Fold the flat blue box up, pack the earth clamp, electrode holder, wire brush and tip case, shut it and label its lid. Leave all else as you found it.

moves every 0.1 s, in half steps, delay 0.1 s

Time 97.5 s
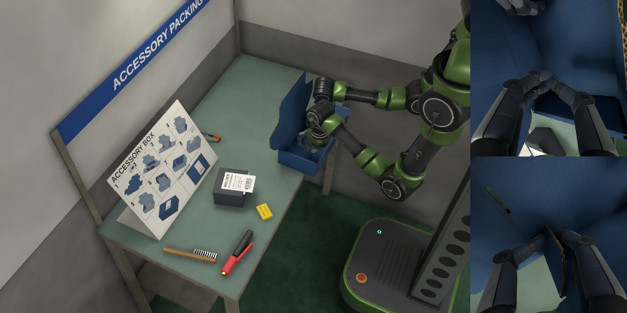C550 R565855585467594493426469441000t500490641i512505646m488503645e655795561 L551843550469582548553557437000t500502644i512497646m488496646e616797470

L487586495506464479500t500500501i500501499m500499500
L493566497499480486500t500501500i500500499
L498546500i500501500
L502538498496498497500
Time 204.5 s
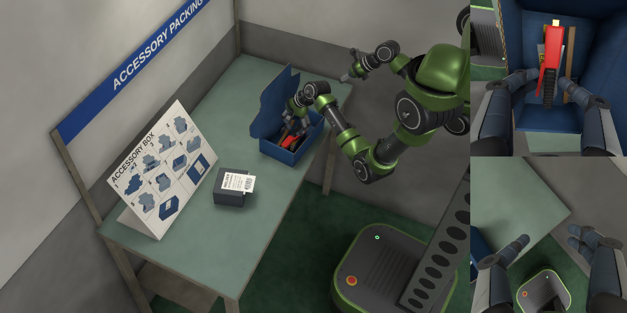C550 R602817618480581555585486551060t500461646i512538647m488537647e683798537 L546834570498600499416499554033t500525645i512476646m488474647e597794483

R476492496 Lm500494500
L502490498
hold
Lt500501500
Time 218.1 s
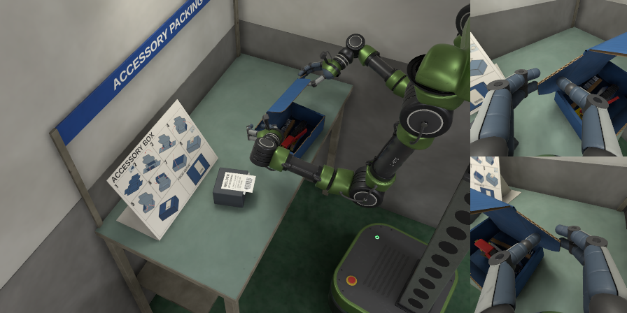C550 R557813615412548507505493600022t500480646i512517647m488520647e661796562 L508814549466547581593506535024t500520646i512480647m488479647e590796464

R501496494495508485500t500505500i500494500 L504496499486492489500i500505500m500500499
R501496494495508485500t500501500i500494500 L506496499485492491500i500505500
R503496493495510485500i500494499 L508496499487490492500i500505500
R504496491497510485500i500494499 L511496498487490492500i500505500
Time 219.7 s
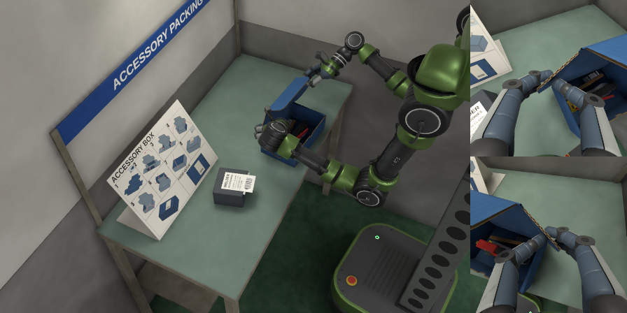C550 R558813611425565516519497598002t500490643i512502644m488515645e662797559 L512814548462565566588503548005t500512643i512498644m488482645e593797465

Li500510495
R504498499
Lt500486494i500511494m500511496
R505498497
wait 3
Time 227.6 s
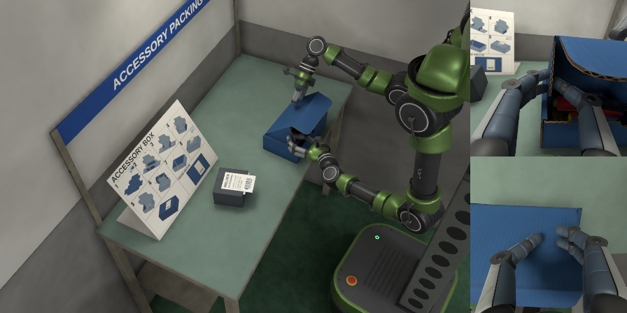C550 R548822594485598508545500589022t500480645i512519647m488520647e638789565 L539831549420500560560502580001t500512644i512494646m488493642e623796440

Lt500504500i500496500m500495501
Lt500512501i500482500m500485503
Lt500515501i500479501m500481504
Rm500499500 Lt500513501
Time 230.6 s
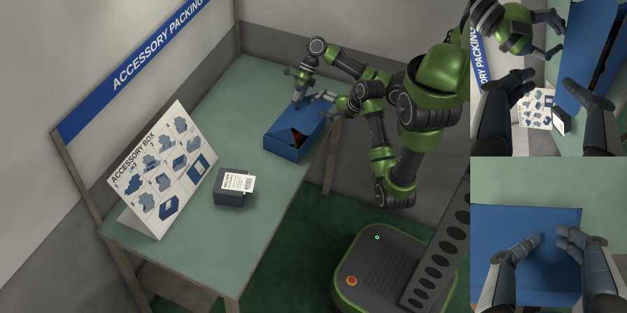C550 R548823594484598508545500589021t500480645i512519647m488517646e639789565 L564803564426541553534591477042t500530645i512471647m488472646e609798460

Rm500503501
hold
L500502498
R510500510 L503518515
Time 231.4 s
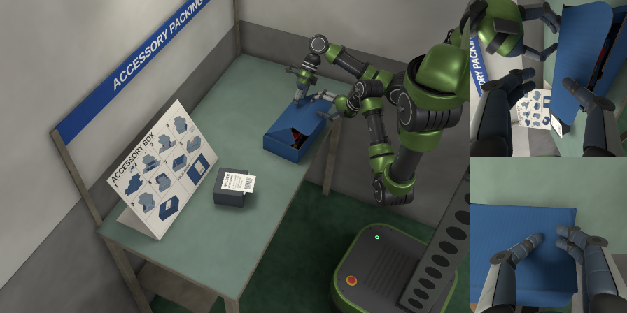C550 R551823597484598508545500589021t500480645i512519647m488518646e640789566 L565810569426543552535590476042t500530645i512471647m488472646e609798463

R504502499 L493540505494500491500
R503502496 L491534506494500491500
L486532508494500491500
R502500498m500499500 L484528511495500493500
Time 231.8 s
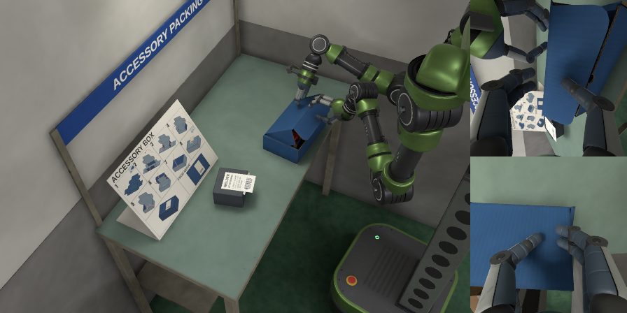C550 R551824597484598508545500589023t500480645i512519647m488521647e640790566 L563816570428548550540588473040t500528645i512471647m488472646e608798465

R502500498 L484526511495500493500t500503501
Rm500498499 L484522511495500493500
L486522510495500493500
R503500496 L488520508495500493500t500503501
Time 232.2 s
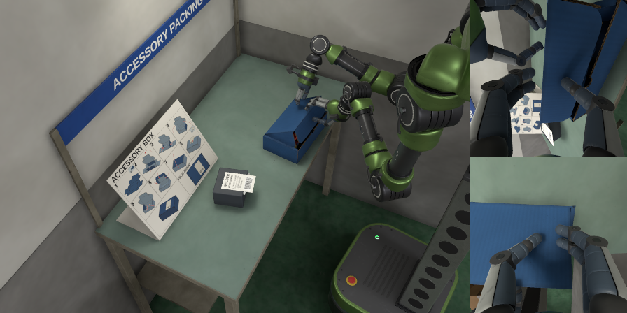C550 R552824597484598508545500589022t500480645i512519647m488519647e641790566 L561821572430553548544585470041t500529645i512471647m488472646e607798468

R505502495 L493522505495500493500t500503501
R507504493 L498522502495500493500
R507506493 L500522498497500495500
R507508493 L500524498497500495500
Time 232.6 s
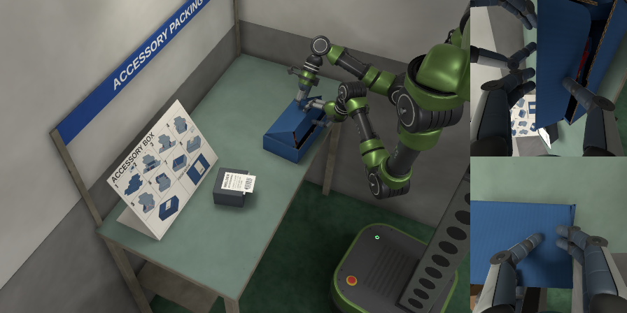C550 R552825596484598508545500589022t500480645i512519647m488519646e642790565 L560825573433558546547582467043t500531646i512471647m488472646e607797470

R509510494 L501524496497500495500t500501500
R510510492 L503524496
R510512492 L505524495498500498500
R510512492m500501501 L514518488492500488500
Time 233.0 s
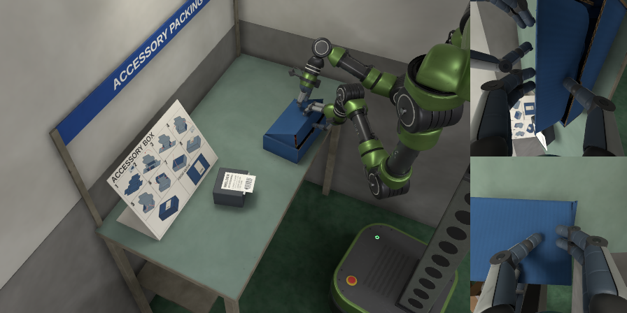C550 R554826595484598508545500589022t500480645i512519647m488519646e643791564 L561829572434560545549580466043t500532646i512471647m488472646e607798470

R509512494 L524508482482500474500t500499500
R509514494 L526508480478500467500
R512518492 L523516484478500467500
R512522492 L517528487482500476500m500501500
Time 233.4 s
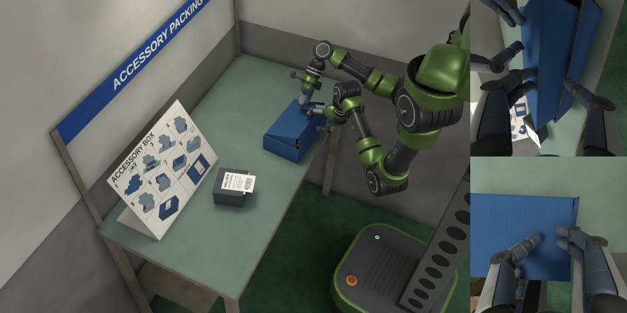C550 R555829594484598508545500589022t500480645i512519647m488519647e645792563 L564832569445574538561567458044t500531646i512470647m488470646e605797474

R512522492 L514534490
R510522492 L512536492i500502499
R507520493 L509534494
R505518495 L505530495
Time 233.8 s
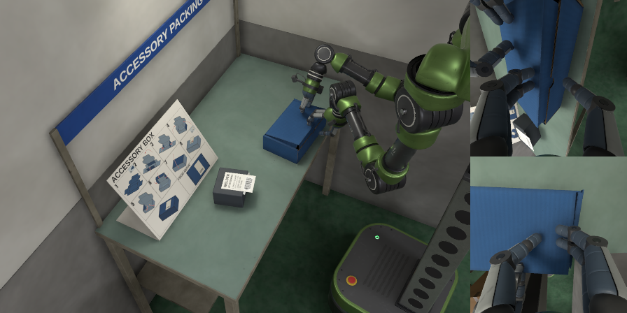C550 R557833593484598508545500589022t500480645i512519647m488519647e647793562 L566838568449579535565561455044t500531646i512470647m488470647e605797474

R505516497 L503526496m500502500
R502514498 L503520496t500499500i500502500
R502510498 L502512498
L502506498
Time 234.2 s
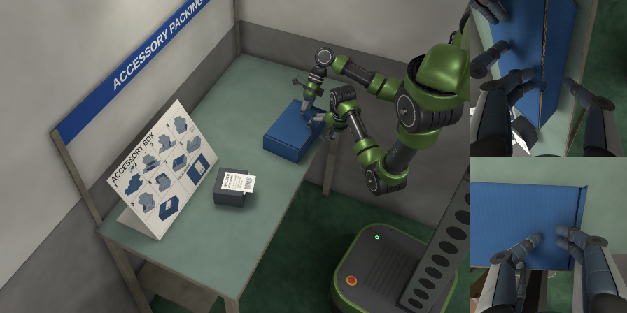C550 R557835593484598508545500589022t500480645i512519647m488519647e648793561 L567842568449579535565561455043t500531646i512471646m488471647e605797473

Rm500501500
hold
hold
R507456505 L516458479511502504500t500498500
R509420516502500502500 L524418460522502510500t500493498i500504499m500505499
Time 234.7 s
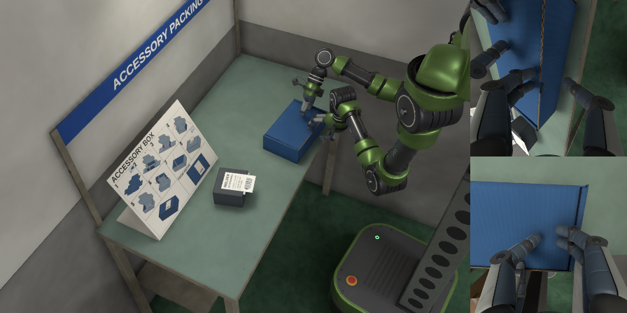C550 R557835593485599508545500589022t500480645i512519647m488519647e648793561 L567841567449578536565562456041t500530646i512472646m488472647e606797472

R494414544503506505500 L488400445537498519500t500492498i500505499m500505499
R473444570505510507500m500499500 L434408441548492527500t500492498i500506499m500506499
R448476594504514503500 L391420443553486534500t500498500i500501500m500502500
R433498608500514498500 L370428445550484540500t500503502i500499501m500499501
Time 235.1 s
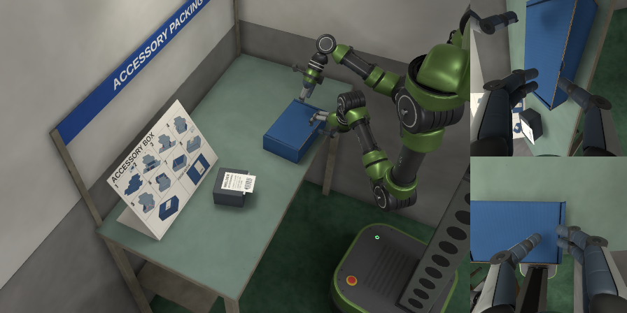C550 R554823604482598510549500587022t500480645i512519647m488519647e642790567 L560824558438559551556579476028t500522644i512477646m488477646e610799455

R429506611495514493500 L364444446541482542500
R434508606492512490500 L360464445530480544500t500503501
R454504573494508491500 L362500444521482542500
L364534444511484541500
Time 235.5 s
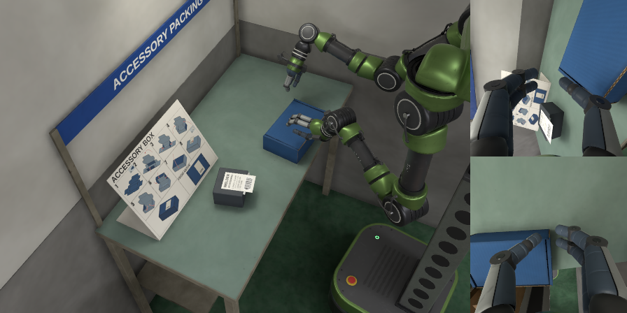C550 R542825622488599507555500583022t500480645i512519647m488519647e628778581 L535817549421531553536593498033t500526646i512475647m488475647e616798446

R497498507 L370564445503486537500
L373580448498488534500
L373588450494490533500
L381588453491494529500
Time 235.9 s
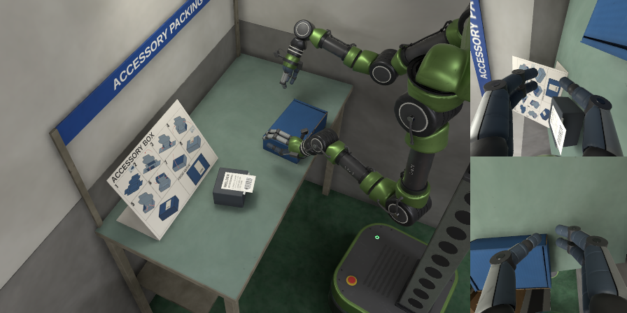C550 R541825623489599507556500583022t500480645i512519647m488519647e626777582 L513829540413514548515599500034t500526646i512475647m488475647e616798449

R500500500 L417562466492496521500
L457534482
hold
hold
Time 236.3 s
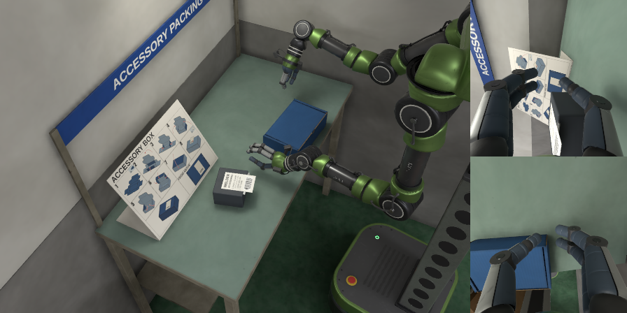C550 R541825623489599508556500583022t500480645i512519647m488519647e626777582 L502837536411507546506600497034t500526646i512475647m488475647e613798453

L502498498
hold
hold
hold
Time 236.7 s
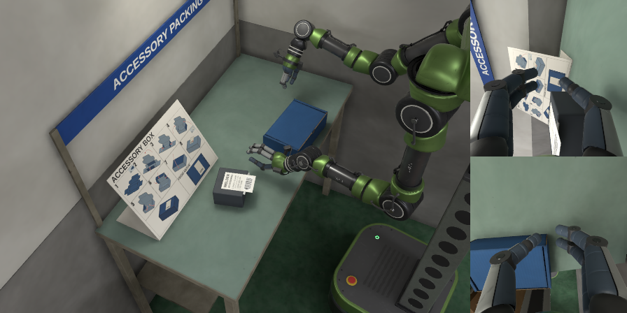C550 R541825623489599508556500583022t500480645i512519647m488519647e626776582 L502836536411507546506600496034t500526646i512475647m488475647e613798453

R500498500
hold
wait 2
B496497503
B487489510
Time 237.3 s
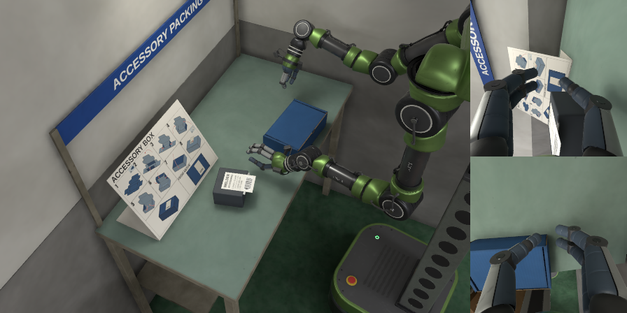C550 R541825623489599508556500583022t500480645i512519647m488519647e627776582 L502837536411507546506600496034t500526646i512475647m488475647e614798453

B475479520
B465471529
B460468533
B462469531
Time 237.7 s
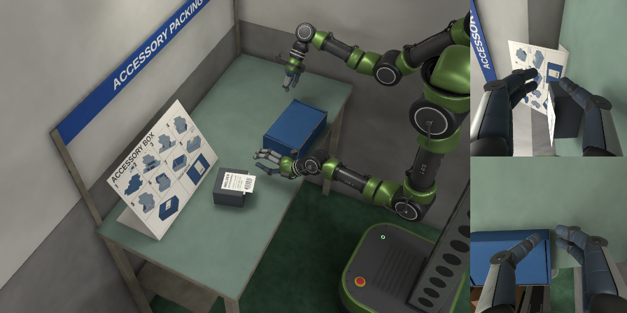C550 R547825616489599507550500587022t500480645i512519647m488519647e637777580 L514837526408507540507600497034t500526646i512475647m488475647e634798451

B470475525
B482485516
hold
hold
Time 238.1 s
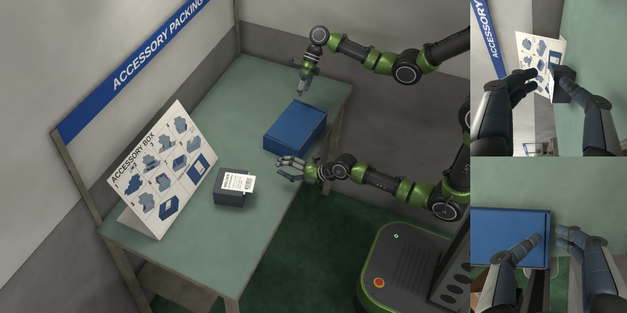C550 R555824610487599506544500590022t500480645i512519647m488519647e643776580 L528836518406507534506600497034t500526646i512475647m488475647e647798451

hold
hold
hold
hold
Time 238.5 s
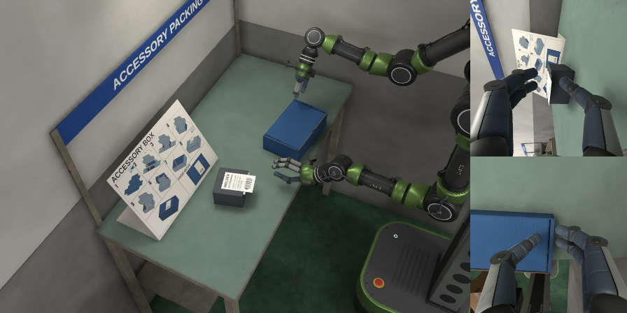C550 R552825609488599506544500590022t500480645i512519647m488519647e643776579 L525837518406508534507600497034t500526646i512475647m488475647e647798451

hold
hold
hold
hold
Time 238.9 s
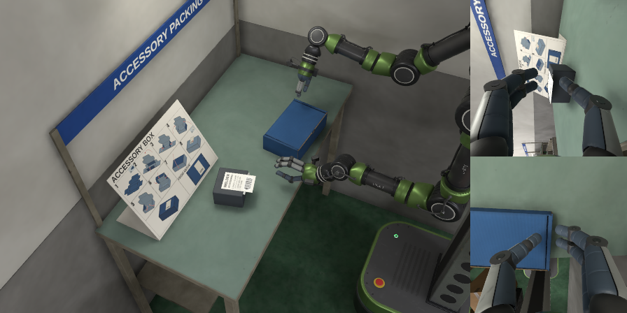C550 R554825609488599506544500590022t500480645i512519647m488519647e643776580 L526836518406507534507600497034t500526646i512475647m488475647e647798451

hold
hold
R505496497 L483496458502490502500
R503496494 L458498421502480502500
